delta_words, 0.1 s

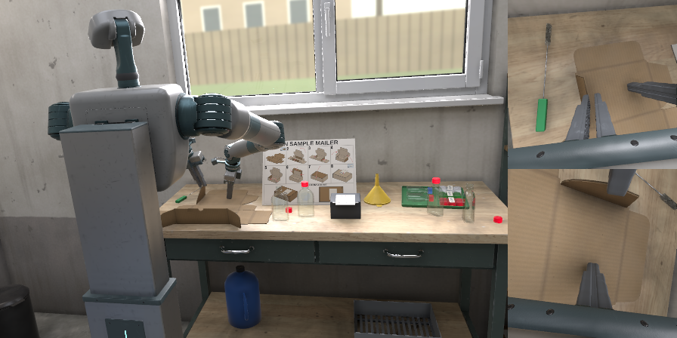R -170 673 1998, -18 92 34, 18 -31 93, 0. L -297 604 2012, 27 92 29, 94 -19 -28, 10. Base. Camera 690, -2 26 96, 100 8 0

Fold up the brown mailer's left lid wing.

R right 4 up 21 near 1 tipnear 1 cw 4 tipleft 1 open 1 L right 13 up 15 near 8 cw 16 tipleft 1 open 14 B500500500
